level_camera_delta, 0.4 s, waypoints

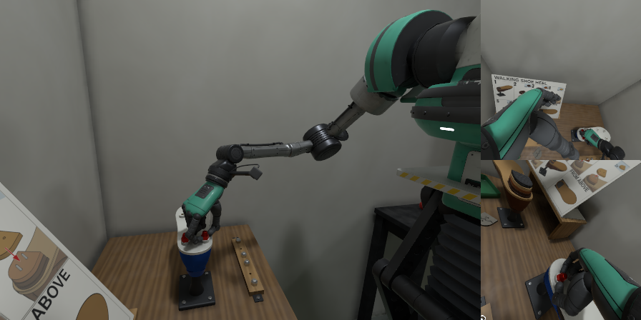R -80 327 504, 1 100 1, -65 1 -76, 8, tips 17 31 107, 18 63 108, 7 44 66, -9 39 59, -21 39 53. L -37 -152 229, -13 68 72, 85 -29 43, 96, tips 15 12 123, 21 -106 124, 4 -106 125, -13 -107 122, -28 -104 102. Base. Camera 494, 1 24 97, 100 -2 0

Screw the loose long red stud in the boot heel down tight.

R499501498499397499505t500497500i500504500m500500502r500500502l500500502 L499500500 B500500500
